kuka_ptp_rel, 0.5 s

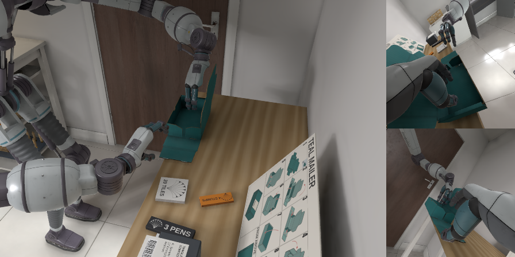R joints 37 51 -38 101 144 -39 -98, 602 -116 871, 24 73 -64, 19 61 77, 81, tips 22 7 153, 30 108 154, 6 109 154. L joints 80 52 -71 99 -83 60 132, 662 166 885, 0 1 -100, -10 100 1, 47, tips 21 -24 153, 30 -92 155, 6 -92 154. Torso joints 496. Base. Camera 938 -921 1593, -19 77 -60, 97 25 2

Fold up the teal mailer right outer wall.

R: PTP_REL {A1 -0.16, A2 -0.20, A3 0.25, A4 -0.43, A5 0.00, A6 -0.56, A7 -0.25}
R: GRIP(80.5)
L: PTP_REL {A1 -3.60, A2 -2.09, A3 -1.16, A4 -3.49, A5 -1.48, A6 -3.38, A7 -2.67}
L: GRIP(47.6)
